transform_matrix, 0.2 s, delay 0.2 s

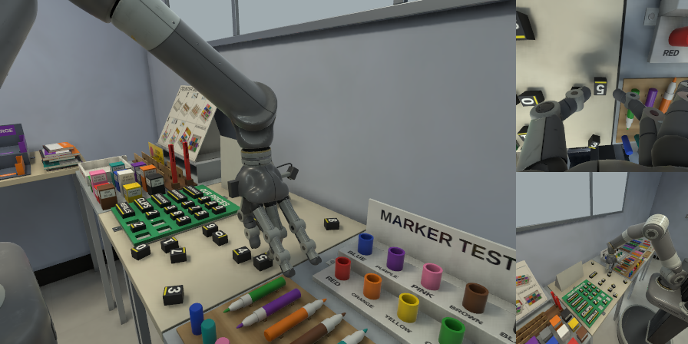R 539 -22 903, -2 -8 -100, -17 -98 8, 38, tips 0 -32 176, 30 125 157, 0 30 178, -30 124 157. Base. Camera 152 -437 1253, 64 70 -32, 73 -68 -3
matrix: 0.986 -0.169 -0.018 0.539 -0.170 -0.983 -0.077 -0.022 -0.004 0.079 -0.997 0.903; gripper: 0.038; thumb: 0.000 -0.032 0.176; index: 0.030 0.125 0.157; middle: 0.000 0.030 0.178; ring: -0.030 0.124 0.157
base: 0.000 0.000 0.000

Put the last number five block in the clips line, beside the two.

matrix: 0.985 -0.172 -0.016 0.539 -0.173 -0.982 -0.080 -0.022 -0.002 0.081 -0.997 0.902; gripper: 0.033; thumb: 0.000 -0.028 0.176; middle: 0.000 0.026 0.178
